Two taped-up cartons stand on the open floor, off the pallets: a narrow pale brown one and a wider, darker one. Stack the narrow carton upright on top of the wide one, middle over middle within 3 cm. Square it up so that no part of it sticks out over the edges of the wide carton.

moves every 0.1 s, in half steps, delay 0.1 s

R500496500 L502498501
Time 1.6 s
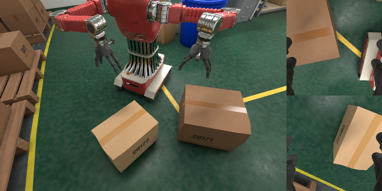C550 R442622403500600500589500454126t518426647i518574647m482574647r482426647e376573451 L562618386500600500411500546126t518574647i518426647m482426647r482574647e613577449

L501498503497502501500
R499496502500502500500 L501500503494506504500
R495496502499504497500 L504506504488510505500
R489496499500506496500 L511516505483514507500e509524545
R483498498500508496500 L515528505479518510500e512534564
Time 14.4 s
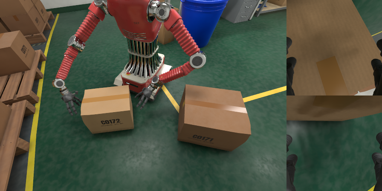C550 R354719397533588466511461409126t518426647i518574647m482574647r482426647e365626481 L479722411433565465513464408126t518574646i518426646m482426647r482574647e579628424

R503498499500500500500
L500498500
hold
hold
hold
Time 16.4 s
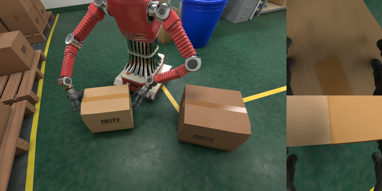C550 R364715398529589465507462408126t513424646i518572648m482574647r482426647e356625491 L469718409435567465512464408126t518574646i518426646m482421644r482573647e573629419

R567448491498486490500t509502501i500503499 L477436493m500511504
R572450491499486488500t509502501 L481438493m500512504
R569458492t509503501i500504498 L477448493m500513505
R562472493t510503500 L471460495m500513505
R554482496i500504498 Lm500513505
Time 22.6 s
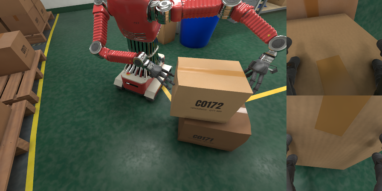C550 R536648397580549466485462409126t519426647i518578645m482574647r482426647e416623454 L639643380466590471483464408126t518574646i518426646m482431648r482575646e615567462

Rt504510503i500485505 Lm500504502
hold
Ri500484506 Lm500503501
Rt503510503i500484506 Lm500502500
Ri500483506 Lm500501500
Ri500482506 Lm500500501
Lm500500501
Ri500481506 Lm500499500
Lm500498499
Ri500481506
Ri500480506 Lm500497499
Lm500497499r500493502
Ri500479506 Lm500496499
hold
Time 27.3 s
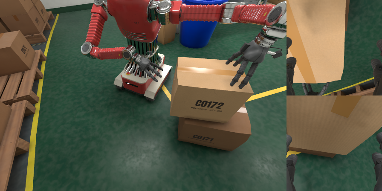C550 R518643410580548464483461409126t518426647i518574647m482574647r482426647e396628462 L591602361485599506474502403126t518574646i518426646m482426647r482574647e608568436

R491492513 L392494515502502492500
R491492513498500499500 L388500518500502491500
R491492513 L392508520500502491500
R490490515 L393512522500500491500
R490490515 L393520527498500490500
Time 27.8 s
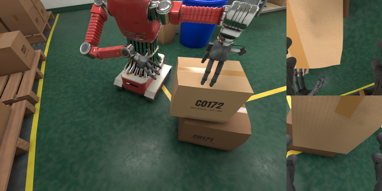C550 R515642413580548464483460410126t518426647i518574647m482574647r482426647e393629464 L562604366495600507474505404126t518574646i518426646m482426647r482574647e605571429

R490490515 L397526531496500489500
R490490515 L400534535494498490500
R489490517 L403542537492498489500e475522461
R488488519 L408550541493498487500e471520459
R487488521498502499500 L414558542491498487500
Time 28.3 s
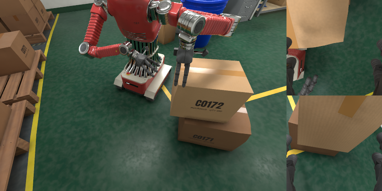C550 R512640417580548464483460410126t518426647i518574647m482574647r482426647e390630466 L536614375506600501475502403126t518574646i518426646m482426647r482574647e598576419

R487488521 L426568546488496487500
R487486522 L439576550487496487500
R485484526 L452586552485494486500
R484484528499500497500e479500512 L470588547485494486500
R483484529 L489582544484494487500
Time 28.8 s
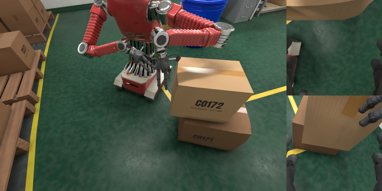C550 R508637423580546463482460410126t518426647i518574647m482574647r482426647e385631469 L522635386520597489480493402126t518574646i518426646m482426647r482574647e590585411

R481482529 L505568534486494488500
R484482528 L513546522487496491500
R488486523498500499500 L514526512492496494500
L509508504497498496500
R498496504
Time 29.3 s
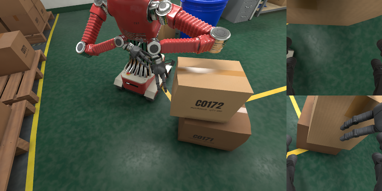C550 R504634429581545462481459411126t518426647i518574647m482574647r482426647e382632472 L524647391528594481482486403126t518574646i518426646m482426647r482574647e589590411

hold
hold
L513496500
L526496497
L535496497
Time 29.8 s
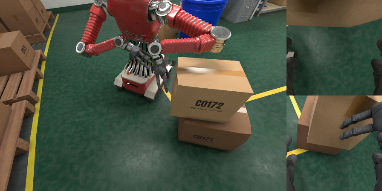C550 R504633429581545462481459411126t518426647i518574647m482574647r482426647e381632472 L527647391528594481482486403126t518574646i518426646m482426647r482574647e592588413

L536498496
L533498496
L529498496
L529498496
L533496496498502499500
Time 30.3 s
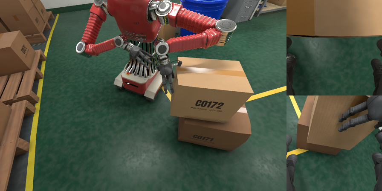C550 R504633429581545462481459411126t518426647i518574647m482574647r482426647e381632472 L534647390527594481483486403126t518574646i518425646m482426647r482574647e598583419

L545498496499504497500i500501501
L555498496499506497500
L554498496
L558498496499504497500t501500500
L562498493499506497500i500503501
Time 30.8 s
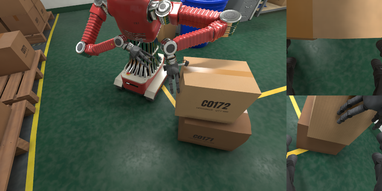C550 R504634429581545462481459411126t518426647i518574647m482574647r482426647e381632472 L545646389527594481481485403126t517574647i518425646m482426647r482574647e604574429

L561498495t502500500i500503501
L559498494499506497500
L559498494t502501500i500504502
L557498493e516474544
L555496492499504497500
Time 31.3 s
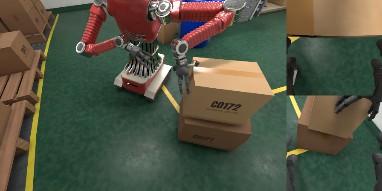C550 R504634429581545462481459411126t518426647i518574647m482574647r482426647e381632472 L558646388527594480479486403126t519574647i518425646m482426647r482574647e609565440

L550496494
L545496496499504497500i500504501
L530498497i500504501
hold
hold
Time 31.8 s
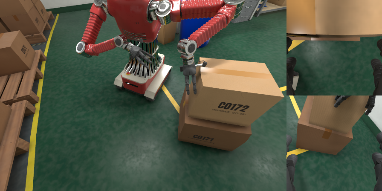C550 R504633429581545462481459411126t518426647i518574647m482574647r482426647e381632472 L565646387527594480478486403126t519575646i518426646m482426647r482574647e611562445

L495496502
L478496504499502497500t501499501
L457494510498500499500t500499500
L441490511i500498500
L436478511500500500500i500497499
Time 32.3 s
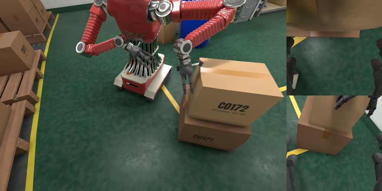C550 R504634429581545462481459411126t518426647i518574647m482574647r482426647e382632472 L558645388528594479478485404126t519574647i518428647m482426647r482574647e609566439

L437468509502500501500t499500500
L453468505
L465474503
L483484503
L495492502
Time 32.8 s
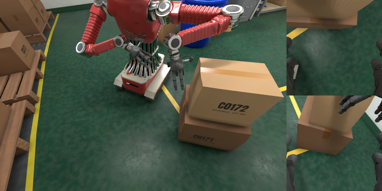C550 R504634429581545462481459411126t518426647i518574647m482574647r482426647e382632472 L546639390528594480478486403126t518574647i518426647m482426647r482574647e606572431

hold
hold
hold
hold
hold
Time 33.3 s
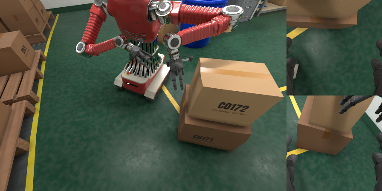C550 R504634429581545462481459411126t518426647i518574647m482574647r482426647e382632472 L546639389528594480478486403126t518574647i518426647m482426647r482574647e606572431

hold
hold
hold
hold
hold
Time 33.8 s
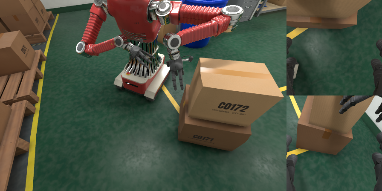C550 R504634429581545462481459411126t518426647i518574647m482574647r482426647e382632472 L546639389528594480478486403126t518574647i518426647m482426647r482574647e606572431

hold
hold
hold
hold
hold
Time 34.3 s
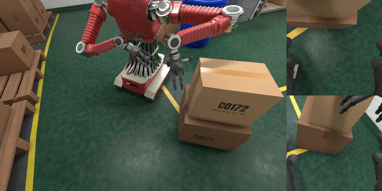C550 R504634429581545462481459411126t518426647i518574647m482574647r482426647e381632472 L546639389528594480478486403126t518574647i518426647m482426647r482574647e606572431

done
